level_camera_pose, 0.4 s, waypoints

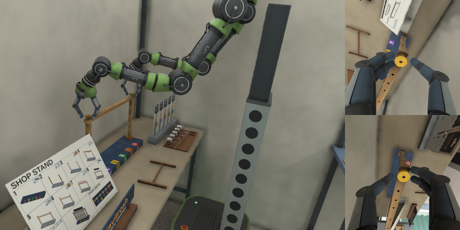R -201 460 1506, 3 100 0, 100 -3 0, 33, tips 0 -25 145, 12 24 146, -12 25 147. L -339 459 1102, 3 100 0, -100 3 0, 32, tips 0 25 146, 12 -24 146, -12 -24 147. Base. Camera 794, 4 36 93, 99 -10 0
R450615627503600500600497500033t500500500i500500500m500500500 L415615526503600500400503500032t500500500i500500500m500500500 B500500500

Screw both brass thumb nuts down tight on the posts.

R450615627504600499600496500023t500504500i500496500m500495500 L415615526503600500400503500022t500494500i500504501m500505500
